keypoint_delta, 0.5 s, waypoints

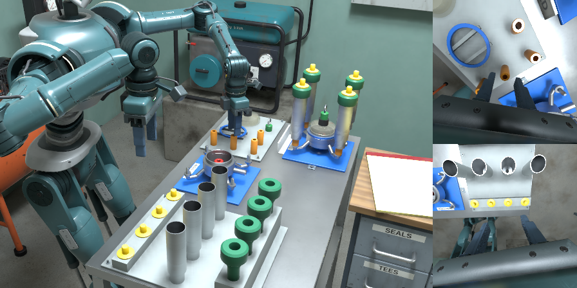R -141 510 896, 1 100 0, -20 1 -98, 62. L 72 709 1346, 1 100 0, 35 0 -94, 38. Base. Camera 783, 1 49 87, 100 -2 0

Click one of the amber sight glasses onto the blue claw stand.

R500500500 L501544500499500501498500500 B500500500
